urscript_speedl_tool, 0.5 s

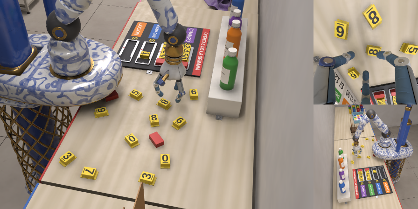R 54 876 1003, -1 100 0, -52 -1 85, 61, tips 0 -39 147, 33 19 147, -34 20 147. Base. Camera 945, 0 68 73, 100 0 0

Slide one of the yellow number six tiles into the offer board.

speedl(in_tool([0.041, -0.182, 0.016, 0.01, -0.02, -0.48]), a=5)
rq_move(145)
set_thumb([0.000, 0.000, 0.000])
set_index([0.000, 0.000, 0.000])
set_middle([0.000, 0.000, 0.000])
set_base([0.000, 0.000, 0.000])
